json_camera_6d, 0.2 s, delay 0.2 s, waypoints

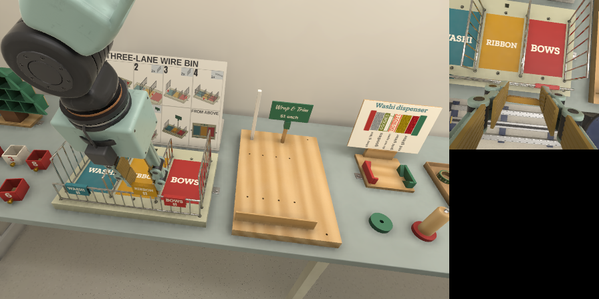R -179 64 574, 0 53 85, 99 11 -7, 55. Camera 603, 6 -73 -68
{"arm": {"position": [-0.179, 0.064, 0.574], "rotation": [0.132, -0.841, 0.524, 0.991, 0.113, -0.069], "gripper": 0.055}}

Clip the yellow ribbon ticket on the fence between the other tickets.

{"arm": {"position": [-0.240, 0.040, 0.599], "rotation": [0.198, -0.836, 0.512, 0.980, 0.170, -0.101], "gripper": 0.045}}
